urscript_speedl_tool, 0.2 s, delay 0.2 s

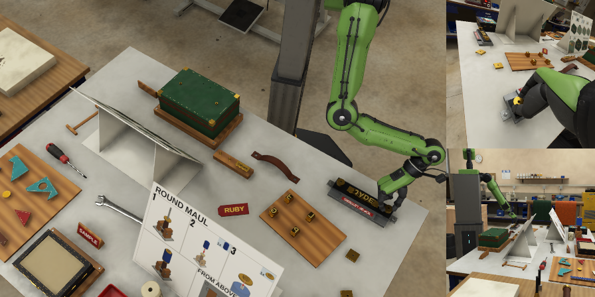R 509 1282 687, 3 94 -33, -100 0 -10, 9, tips 19 29 124, 15 62 125, 7 45 62, -10 43 56. Base. Camera 2150, -1 81 58, 100 1 0

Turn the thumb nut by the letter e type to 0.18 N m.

speedl(in_tool([0.000, 0.000, 0.000, 0.02, -0.02, -0.09]), a=5)
rq_move(255)
set_thumb([0.000, -0.049, 0.015])
set_index([-0.008, 0.044, 0.015])
set_middle([0.000, 0.000, 0.000])
set_ring([0.000, 0.000, 0.000])
set_base([0.000, 0.000, 0.00])
